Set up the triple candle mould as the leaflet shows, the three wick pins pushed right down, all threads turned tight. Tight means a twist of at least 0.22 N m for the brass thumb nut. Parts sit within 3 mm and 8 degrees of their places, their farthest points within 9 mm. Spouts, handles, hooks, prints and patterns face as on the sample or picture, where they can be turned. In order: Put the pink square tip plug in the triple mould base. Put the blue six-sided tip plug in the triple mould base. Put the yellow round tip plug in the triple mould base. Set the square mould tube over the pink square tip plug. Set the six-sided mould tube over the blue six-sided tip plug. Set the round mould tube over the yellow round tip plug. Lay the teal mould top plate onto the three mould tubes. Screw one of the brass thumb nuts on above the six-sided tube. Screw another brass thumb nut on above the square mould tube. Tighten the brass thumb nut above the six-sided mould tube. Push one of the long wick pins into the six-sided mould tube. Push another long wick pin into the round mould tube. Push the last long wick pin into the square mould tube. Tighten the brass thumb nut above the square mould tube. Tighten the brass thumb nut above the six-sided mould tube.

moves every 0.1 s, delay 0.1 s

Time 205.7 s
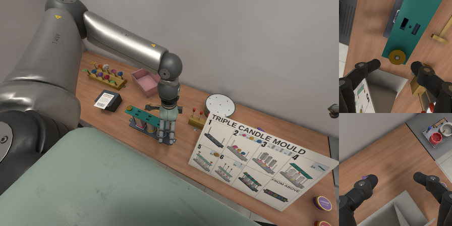C557 R645597308552581526552493415052t500464645i523603629m500534646r477603629e631516224 L496639331500600500514500599044t500532645i523399631m500470647r477399631e432537351 E529556

L499512501500494500500
L500514501500496500500
L500513500
L499507499
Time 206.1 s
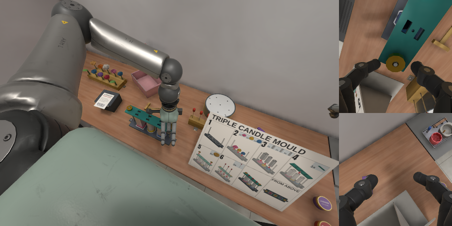C557 R645597308552581526552493415052t500464645i523603629m500534646r477603629e631516224 L496644332500600500508500600044t500532645i523399631m500470647r477399631e433540351 E529556

L499502499
hold
hold
L499499499500499500500t500496500i500498498m500504500r500498498
L500500499t500495500m500505500
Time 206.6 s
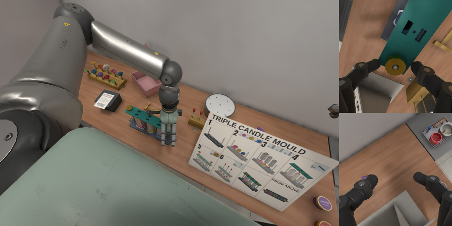C557 R645597308552581526552493415052t500464645i523603629m500534646r477603629e631516224 L496645332500600500508500600044t500532645i523399631m500470647r477399631e433541351 E529556

Lt500495500m500505500
Lt500495500m500505500
Lt500495500m500505500
Lt500495500m500505500
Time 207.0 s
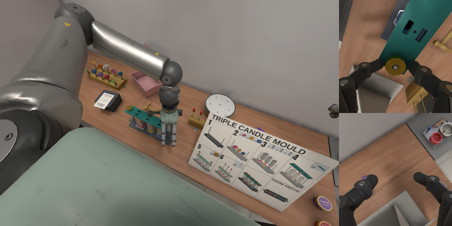C557 R645597308552581526552493415052t500464645i523603629m500534646r477603629e631516224 L496645332500600500507500600033t500527645i523400632m500476647r477400631e433541351 E529556

Lt500495500m500505500
Lt500499500m500501500
Lt500490496i500499499m500516494r500499499
L499499499500506500500t500478491i500501501m500533484r500502501
L499499499500523500500t500468484i500504504m500545472r500505504e503496500
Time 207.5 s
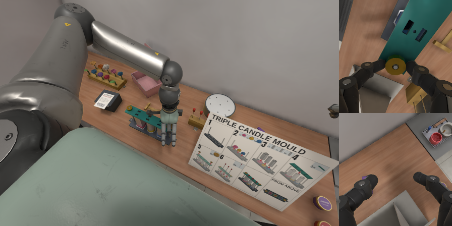C557 R645597308552581526552493415052t500464645i523603629m500534646r477603629e631516224 L496645332500600500508500600026t500523645i523401632m500479647r477400632e433541351 E529556

L499499500500537499500i500506505r500506505
L499499499500542499500i500507505m500544473r500505504
L499498499500536500500i500506505r500503502e505495500
L499498499501521500500i500505503r500503502
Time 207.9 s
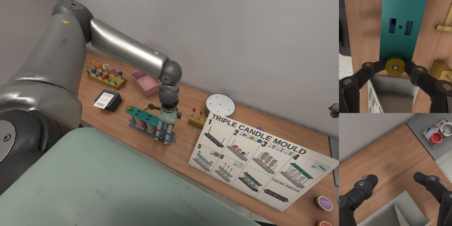C557 R645596308552581526552493415052t500464645i523603629m500534646r477603629e631516224 L496645332500600500556500583023t500521644i523407637m500481646r477408638e434538351 E529556

Li500504503
Li500502501r500503502
hold
hold
